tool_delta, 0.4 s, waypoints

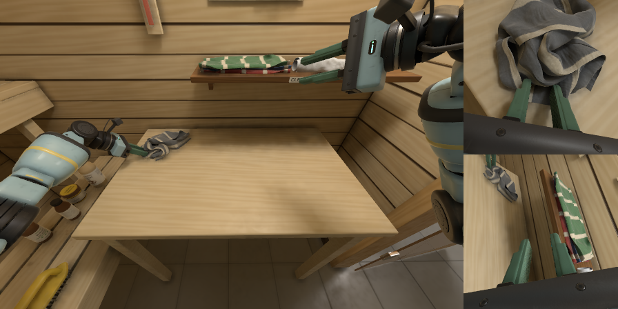R 159 86 359, -64 40 66, 1 -85 52, 28. L -392 445 514, 50 74 45, 67 0 -74, 27. Base. Head 0 42. Camera 1262, 0 67 74, 100 0 0

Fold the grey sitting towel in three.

R500500500 L497500504500500500500 B500500500 E499500
